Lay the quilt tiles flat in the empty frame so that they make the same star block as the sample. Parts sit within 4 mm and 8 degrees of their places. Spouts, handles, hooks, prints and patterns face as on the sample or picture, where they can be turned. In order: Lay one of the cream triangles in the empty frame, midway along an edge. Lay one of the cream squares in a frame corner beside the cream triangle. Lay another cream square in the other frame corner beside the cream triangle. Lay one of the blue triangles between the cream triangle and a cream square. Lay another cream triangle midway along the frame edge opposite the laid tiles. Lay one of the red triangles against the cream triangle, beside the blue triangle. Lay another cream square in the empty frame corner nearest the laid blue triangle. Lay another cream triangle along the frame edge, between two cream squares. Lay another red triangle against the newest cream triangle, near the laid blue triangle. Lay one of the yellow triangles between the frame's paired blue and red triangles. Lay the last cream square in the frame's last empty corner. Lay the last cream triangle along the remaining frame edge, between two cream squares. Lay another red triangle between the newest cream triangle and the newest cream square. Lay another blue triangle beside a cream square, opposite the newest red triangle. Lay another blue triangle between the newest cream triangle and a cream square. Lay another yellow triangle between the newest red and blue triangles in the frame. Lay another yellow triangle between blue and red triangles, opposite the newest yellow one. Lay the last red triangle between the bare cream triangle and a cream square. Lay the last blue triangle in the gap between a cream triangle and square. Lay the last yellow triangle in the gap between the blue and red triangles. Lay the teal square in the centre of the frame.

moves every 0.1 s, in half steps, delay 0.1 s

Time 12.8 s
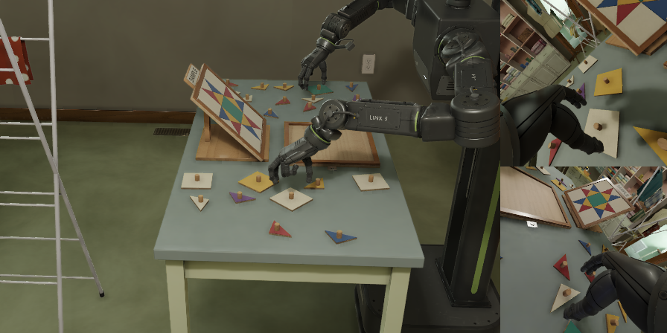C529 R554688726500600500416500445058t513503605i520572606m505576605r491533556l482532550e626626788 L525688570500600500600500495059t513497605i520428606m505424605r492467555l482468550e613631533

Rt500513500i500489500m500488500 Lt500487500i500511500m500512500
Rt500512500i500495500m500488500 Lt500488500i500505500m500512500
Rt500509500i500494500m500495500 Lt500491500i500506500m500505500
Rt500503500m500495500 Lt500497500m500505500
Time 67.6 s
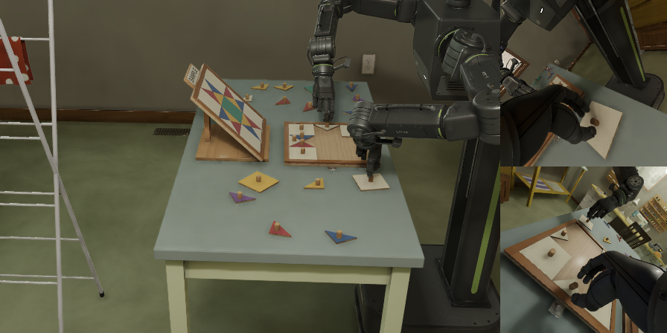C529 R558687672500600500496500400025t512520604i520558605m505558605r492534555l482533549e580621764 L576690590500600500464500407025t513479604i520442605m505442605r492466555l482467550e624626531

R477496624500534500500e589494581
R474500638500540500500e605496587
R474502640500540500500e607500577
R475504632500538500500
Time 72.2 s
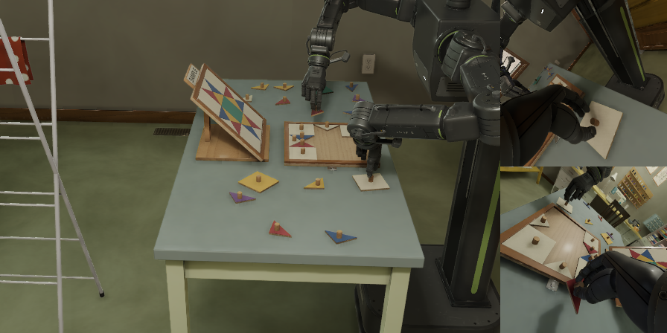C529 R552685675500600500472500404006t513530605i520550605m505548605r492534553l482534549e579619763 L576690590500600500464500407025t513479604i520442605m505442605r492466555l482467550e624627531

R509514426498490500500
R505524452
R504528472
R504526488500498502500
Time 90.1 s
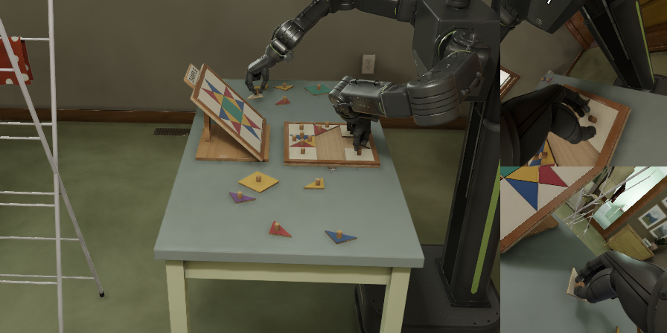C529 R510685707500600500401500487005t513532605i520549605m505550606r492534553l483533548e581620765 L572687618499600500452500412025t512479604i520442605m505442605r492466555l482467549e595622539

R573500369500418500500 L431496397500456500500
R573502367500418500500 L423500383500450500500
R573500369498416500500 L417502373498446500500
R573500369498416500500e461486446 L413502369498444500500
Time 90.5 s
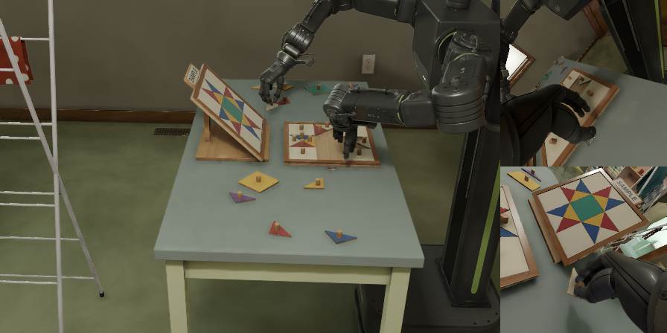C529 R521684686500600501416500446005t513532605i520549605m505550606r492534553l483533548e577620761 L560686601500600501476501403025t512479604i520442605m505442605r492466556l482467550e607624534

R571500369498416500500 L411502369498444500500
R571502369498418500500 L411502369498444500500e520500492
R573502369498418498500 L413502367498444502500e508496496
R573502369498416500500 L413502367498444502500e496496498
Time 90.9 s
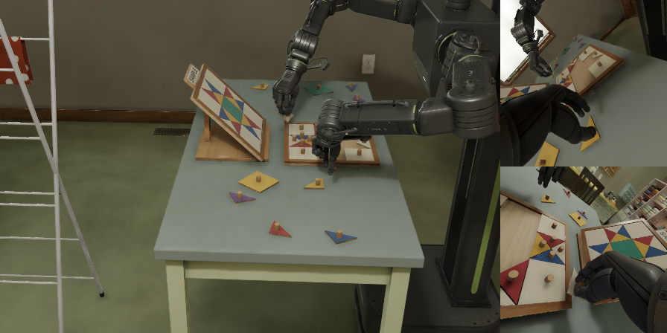C529 R530684668500600500444500417005t513532605i520549605m505550606r492534553l483533548e573618754 L548686583501600501502501400025t512479604i520442605m505442605r492466556l482467550e611625533

R573500369498416500500 L413502369498444502500e486496502
R573500369498416500500 L411502369498442500500e474496508
R573500369498418498500 L411500369498442500500e464496512
R573500371498418498500 L411500371498444500500e454496517
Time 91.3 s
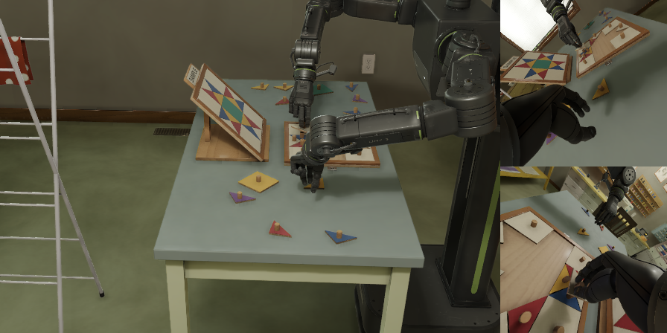C529 R542684645500600501491501400005t513532605i520549605m505550606r492534553l483533548e564621736 L532686560501600501536501407025t512479604i520442605m505442605r492466556l482467550e608624534

R569500379498422500500 L417500379498446502500e448498519
R563500391496426500500 L425502391496450502500e442500525
R553506411498438500500 L437510411496458502500e446502523
R541514432498450500500 L451516431496466500500
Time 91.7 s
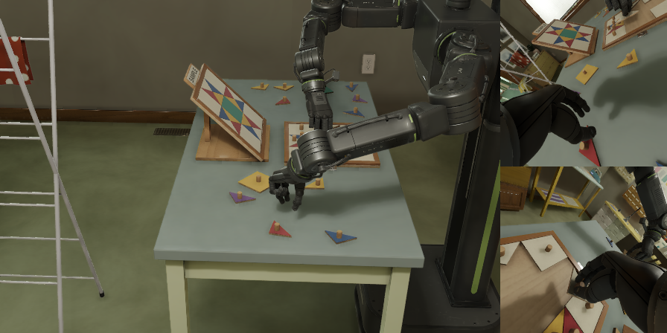C529 R552685626500600500531500405005t513532605i520549605m505550606r492534553l483533548e560628718 L519686542501600501560500420025t512479604i520442605m505442605r492466556l482467550e600624537

R528522456498466500500 L467520454498476502500
R518528474498480500500 L482522474
R510524488 L492520488498492502500
R506518496 L498514496
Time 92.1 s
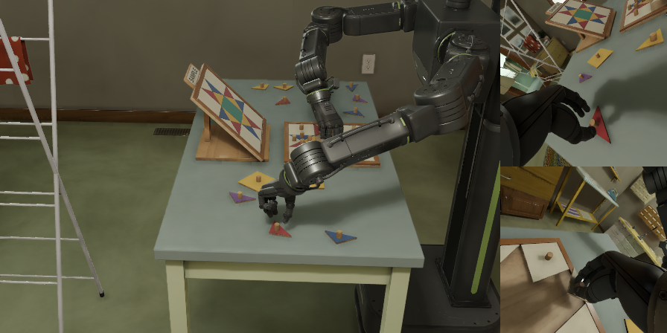C529 R555688620501600500545500411005t513532605i520549605m505550606r492534553l483533548e560633711 L515689536500600501568500427025t512479604i520442605m505442605r492466556l482467550e596626539

L500508500
hold
hold
hold
hold
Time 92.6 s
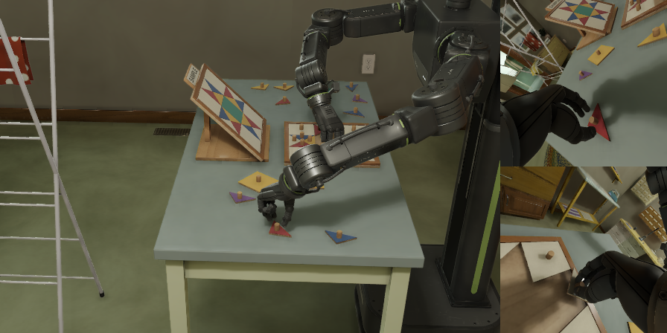C529 R555689620500600500546499411005t513532605i520549605m505550606r492534553l483533548e560634711 L515690535500600500569500427025t512479604i520442605m505442605r492466556l482467550e596626539

hold
L502500504
L502498504
L502498504
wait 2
R502508504 L502508504t500497500i500502500m500503500
R502514504 L500518506t500495500i500504500m500505500
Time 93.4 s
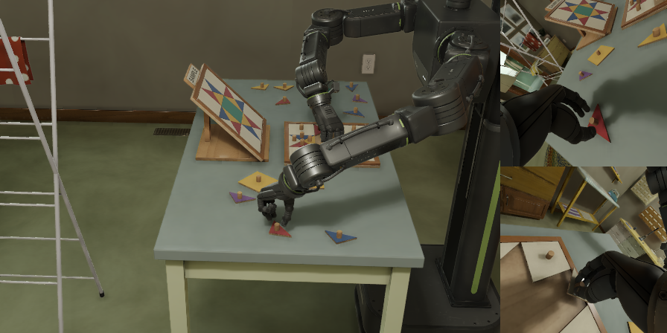C529 R555689620500600500546499411005t513532605i520549605m505550606r492534553l483533548e560634711 L515690536500600500569500427024t512479604i520442605m505443605r492466556l482467550e596626539

R502518504 L500524506t500495500i500504500m500505500
R502518502 L500524506t500496500i500505500m500505500
R502516500 L502518504t500496500i500505500m500505500
L502512502t500496500i500505500m500505500
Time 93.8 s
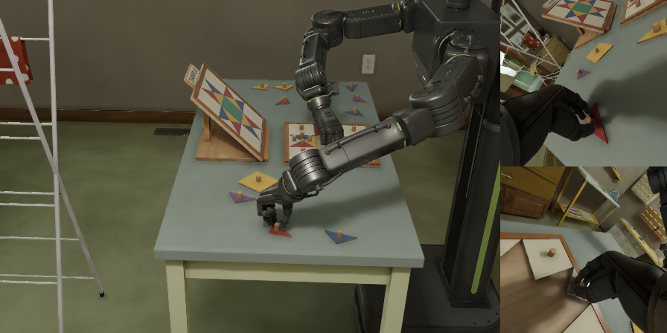C529 R555692620501600500546499411005t513532605i520549605m505550606r492534553l483533548e561635710 L514694536500600500568500427013t513474604i520448605m505449605r492466556l482467550e595627539

R502508498 L502506502t500496500i500505500m500505500
Lt500496500i500505500m500505500
R502504500 Lt500501500i500505500m500505500
R502504500 Lt500497499i499501499m500501499
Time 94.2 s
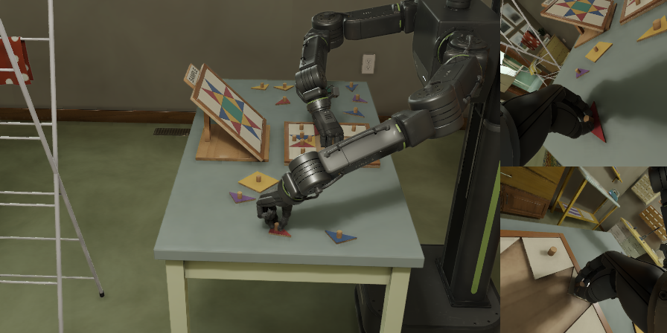C529 R555693620501600500546499411005t513532605i520549605m505550606r492534553l483533548e561636710 L514695536500600500569500427006t513471605i521452606m505453606r492466556l482467550e595628540

Li499500499r500500499l500500499
Lr500500498
Ll500499498
hold
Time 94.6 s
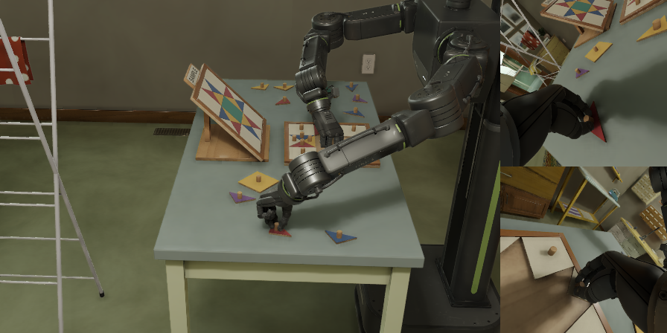C529 R555693620500600500546499411005t513531605i520549605m505550605r492534553l483533548e561636710 L514695536500600500569500427006t513471604i520451605m505453605r492466554l482467548e595628540

hold
Rt500502500 L502496502
R502504502t500501500i500501500m500500501 L502492502
Rt500499500m500501500 L502476502
Rt500498500i500502500m500502500 L504460504
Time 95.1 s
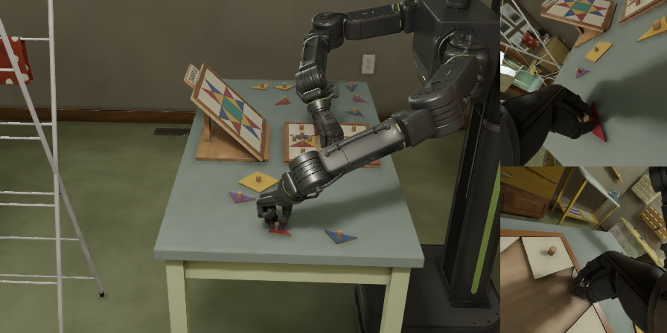C529 R555693620500600500546499411007t513530605i520549605m505550606r492534553l483533548e561636710 L514694536500600500569500427006t513471604i520451605m505453605r492467554l482466548e595627539

R502500502i500503500m500503499 L508448512500502500500
R502494502t500497500i500503500m500504500 L514446524500506500500
R502478502t500492500i500508500m500508500r500500501l500500501 L524458542500508500500
R502464504i500506500m500505500 L531474560500510500500
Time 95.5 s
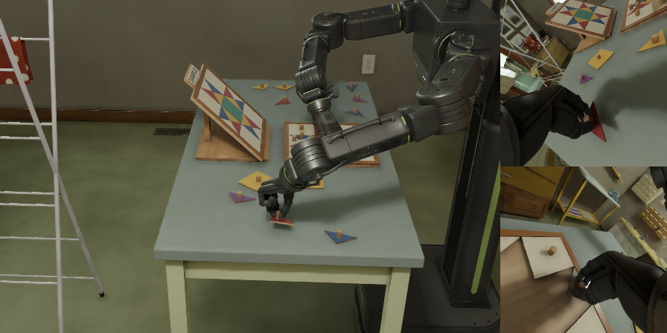C529 R555693620501600500546499411012t513528605i520552605m505554605r492534553l483533548e561636710 L515687538500600500567500426006t513471604i520451605m505453605r492467554l482466548e598625538

R506460522500502500500r500500502 L539488574500512500500
R512464544500506500500l500499501 L545496584500516500500
R519476576500510500500e501470582 L549498589500518500500
R527486604500514500500e507468608 L549498593502518500500
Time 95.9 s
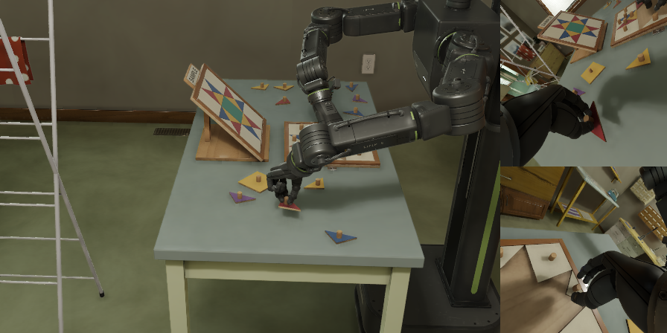C529 R556686625500600500543500410024t513521605i520558605m505558605r492534555l482533550e560632717 L522685551500600499561500421006t513471604i520451605m505453605r492467554l482466548e606624534

R533496632500518500500e520468636 L549498593502516500500
R538500650500522500500e534470650 L549500593502516500500
R542502660500524498500 L551500593500518498500
R544502664500524498500 L551500591500518498500
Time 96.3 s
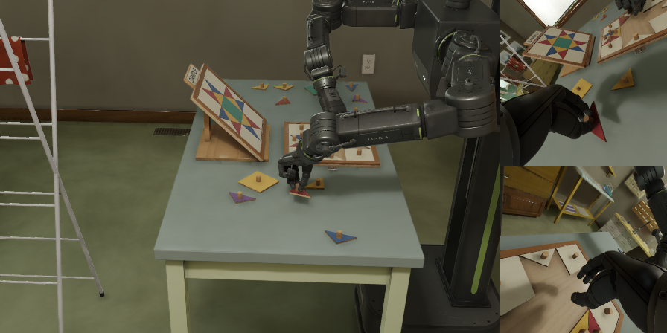C529 R562686647499600499533499406024t513521605i520558605m505558605r492534555l482533550e565627739 L529685565500600499554500416006t513471604i520451605m505453605r492467554l482466548e611624533

R544500666500524498500 L549500591502518500500
R544502666502524498500e604486655 L549500591502516500500
R544502666502524498500e622488647 L549500591502516500500
R544502666502524498500e642492638 L551500591500516500500
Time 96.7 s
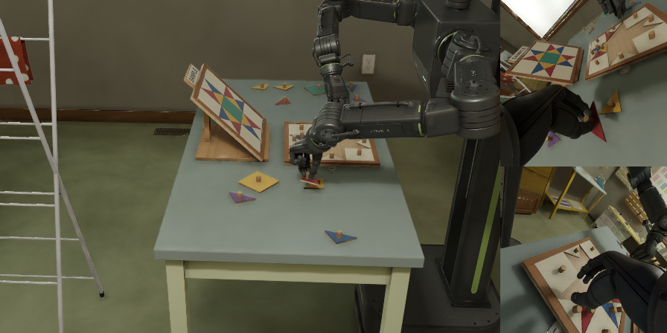C529 R568686672500600499520499402024t513521605i520558605m505558605r492534555l482533550e580625764 L537684579500600500546500411006t513471604i520451605m505453605r492467554l482466548e613625532

R544502666502524498500e661498628 L551500591500518500500
R544502668502524500500e679500612 L549500591502518500500
R544504668502524498500 L549500593502518500500
R544504666502522498500 L549502591502516498500
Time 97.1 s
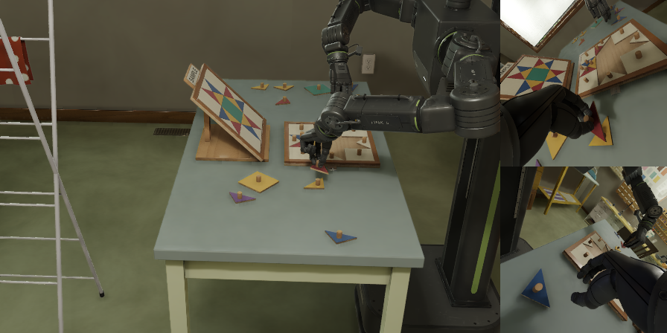C529 R574686695499600499509499400024t513521605i520558605m505558605r492534555l482533550e600625780 L543684592500600500538500408006t513471604i520451605m505453605r492467554l482466548e612625533

R544504666502522498500 L551502591500516500500
R544504666502524500500 L549502591500516500500
R544502666502524500500 L549500589502518500500
R544502666502524500500e622500499 L549500589502518500500e454488517
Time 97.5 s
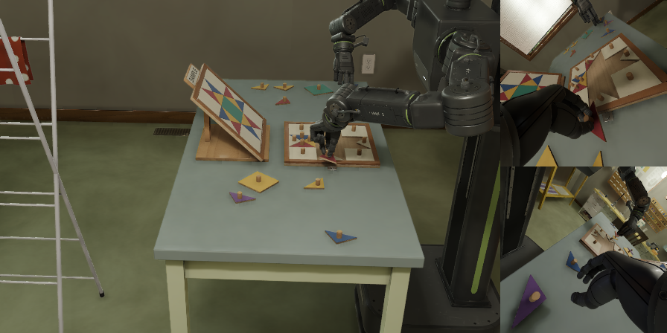C529 R581686724499600499494499400024t513521605i520558605m505558605r492534555l482533550e639627789 L552684608500600499529499404006t513471604i520451605m505453605r492467554l482466548e607624534

R542502656502522498500 L547500583502516498500
R540504644502522498500 L543502576500514500500
R533510620502518500500 L535508562500512500500
R527518594502514500500 L529516548502510500500
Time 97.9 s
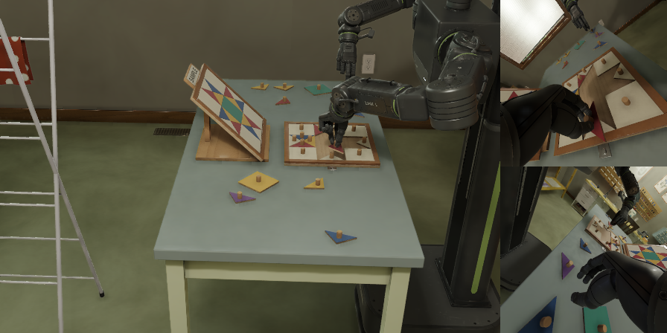C529 R587686747500600499482499402024t513521605i520558605m505558605r492534555l482533550e658624786 L559684621500600499521499402006t513471604i520451605m505453605r492467554l482466548e599622537

R517522564502510500500 L520524532502508500500
R510524538 L512530520
R506520518e514534494 L506526510e486506506
R504514506 L504518504
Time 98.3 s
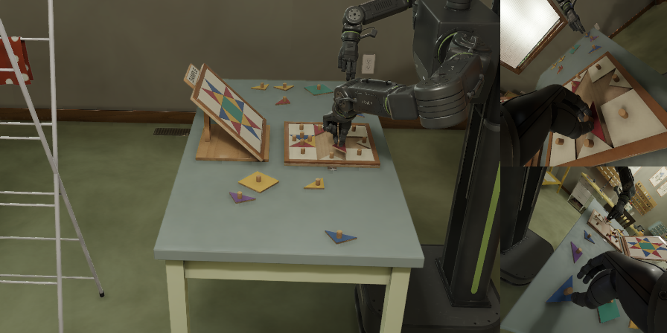C529 R589689755500600500478500402024t513521605i520558605m505558605r492534555l482533550e661625785 L561688625500600500518500402006t513471604i520451605m505453605r492467554l482466548e595623539

R502508502 L502510500
hold
R500504500 L502504498
hold
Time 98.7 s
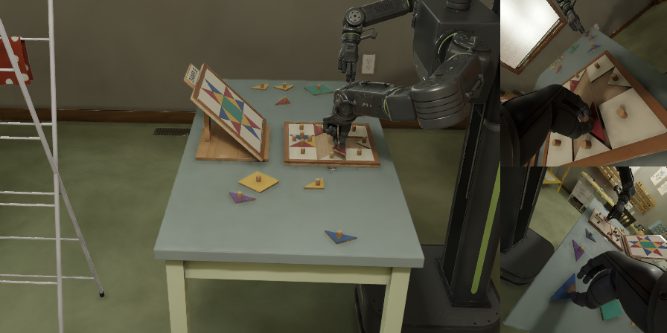C529 R589690755500600500478500402024t513521605i520558605m505558605r492534555l482533550e662628785 L561689625500600500517500402006t513471604i520451605m505453605r492467554l482466548e595624539

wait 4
R502500498 L502502498
L500502496
hold
R502502498
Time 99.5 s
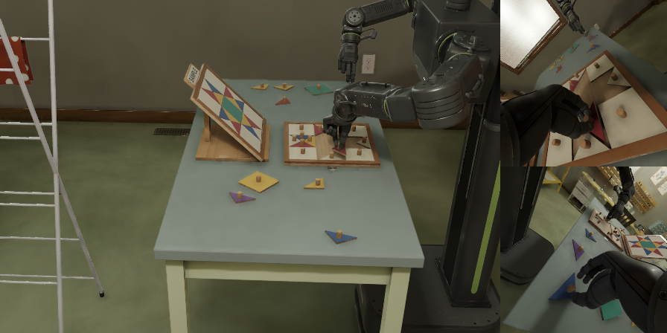C529 R589690755500600500478500402024t513521605i520558605m505558605r492534555l482533550e662628785 L561689625500600500517500402006t513471604i520451605m505453605r492467554l482466548e595624539

hold
hold
R506510498t500507500i500495500m500495500e498486500 L500508500e494490504
R510520498 L498514498
R510526498t500507499i500495500m500495500 L500518498500502500500
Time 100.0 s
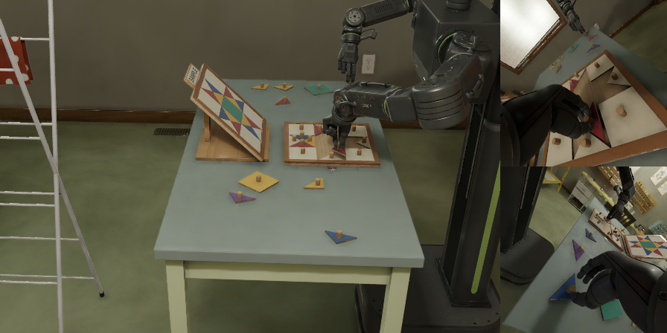C529 R589691755500600500478500402019t513524605i520556605m505556605r492534555l482533550e662627785 L561690625500600500517500402006t513471604i520451605m505453605r492467554l482466548e595623540

R506526498t500507499i500495500m500495500 L500520498
R504520500i500495500m500495500 L502516496
R502514500i500495500m500495500 L504512494
Rt500498500m500499500 L504506492
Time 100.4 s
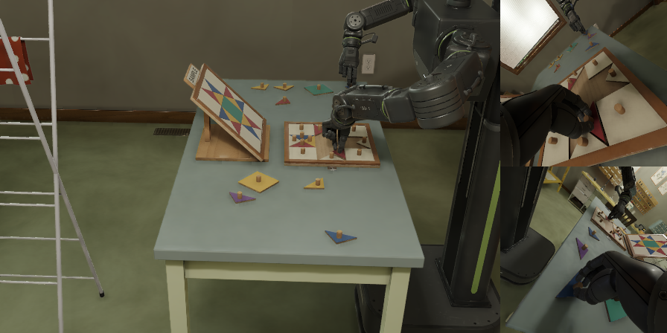C529 R590695755500600500478500402006t513531604i521550606m505550606r492534555l482533550e661626785 L560692624500600500517500401006t513471604i520451605m505453605r492467554l482466548e594623540

Rt500501499i499499499m500499499l500500499 L506504492
Rt500502499r500500499 L504504494
Rr500500498l500501498
L502504498
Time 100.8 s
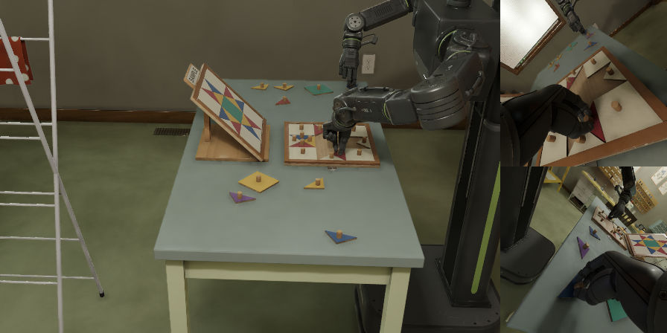C529 R590695755500600500478500402006t513530604i520549605m505549605r492534555l482533549e661626785 L561693623500600500517500401006t513471604i520451605m505453605r492467554l482466548e595624539

hold
hold
R502498498 L502504500t500499500i500501500
R502492498 Lt500501500i500501500m500501500
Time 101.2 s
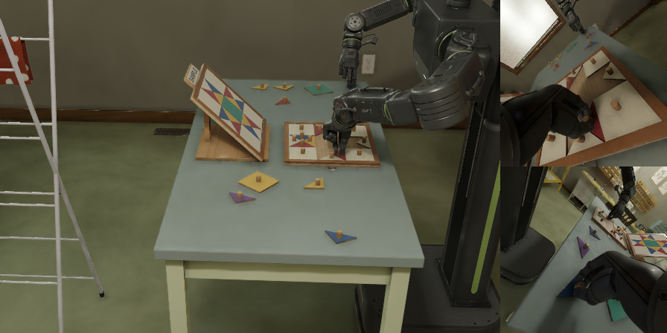C529 R590695755500600500478500402006t513530604i520549605m505550605r492534553l482533548e661626785 L561693623500600500517500401006t513471604i520451605m505453605r492467554l482466548e595624539

R502476498 Li500499500m500499500
R500462496 Lt500502500i500498500m500498500
R496450480500498500500 L502500498t500502500i500497500m500497500
R490448458500496500500 L502496498t500503500i500496500m500496500
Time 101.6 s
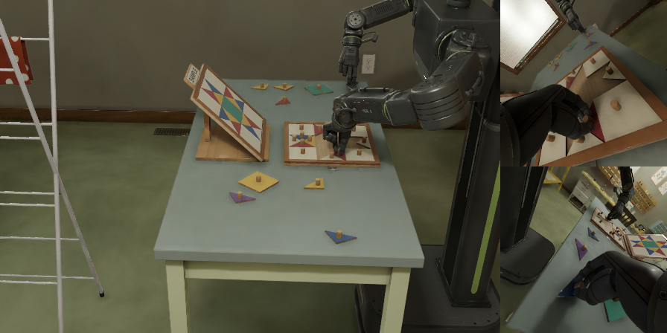C529 R590691755500600500478500402006t513530604i520549605m505550605r492534553l482533548e662626785 L561693623500600500517500401009t512473604i520450605m505452605r492467554l482466548e595624539

R481460428500492500500 L502480498t500507500i500493500m500491500r500500501l500500501
R473478400500488500500 L500466498500498500500t500506500
R467492374500486500500 L496460490500494500500
R462498358498484500500 L490464478500486500500r500500501l501501501
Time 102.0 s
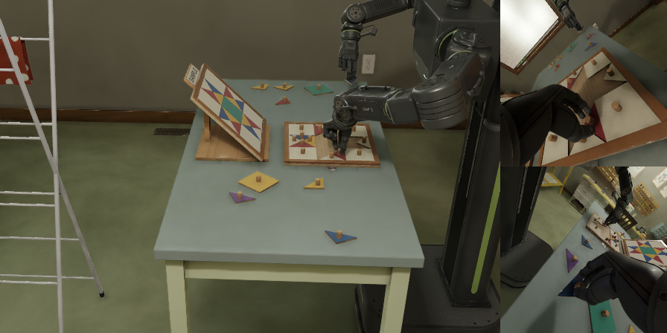C529 R587685743500600501483501402006t513530604i520549605m505550605r492534553l482533548e655625787 L561690623500600500517500401023t512479605i520443605m505443605r492467554l482466549e597623538

R460500346498482500500 L482476460500476500500
R458502340498482500500 L475488444500468500500
R458502338498482502500e318500490 L469496430500460500500
R458500336498482502500 L463500420500454500500
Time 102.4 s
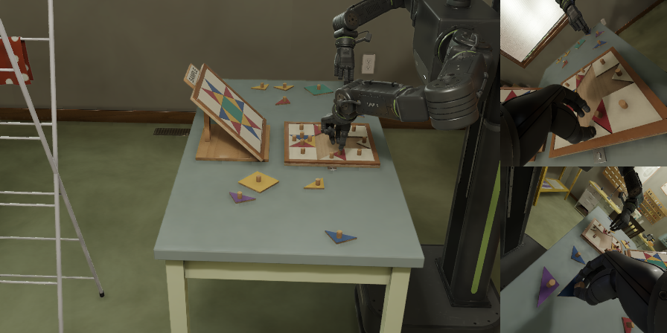C529 R580685720501600501492501400006t513530604i520549605m505550605r492534553l482533548e630626789 L558686617500600500530500404025t512479604i520442605m505442605r492467555l482467550e604623535

R458500338498482502500 L461502414500450500500
R458500338498482502500 L459502412500448500500
R458502338498482502500e315496404 L461502412498448500500
R458502338498482502500e329492390 L461502414498448500500
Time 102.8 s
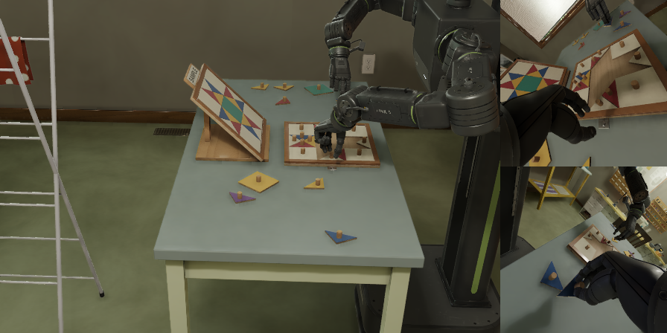C529 R573685698500600501501501400006t513530604i520549605m505550605r492534553l482533548e607625783 L552686606500600501551500414025t512479604i520442605m505442605r492467555l483467550e612624533

R460500348498482502500 L463500418498452500500
R464502362498484502500 L465502426500454502500
R471508386498486502500 L471508440500462502500
R479516412498490502500 L479516454500470502500
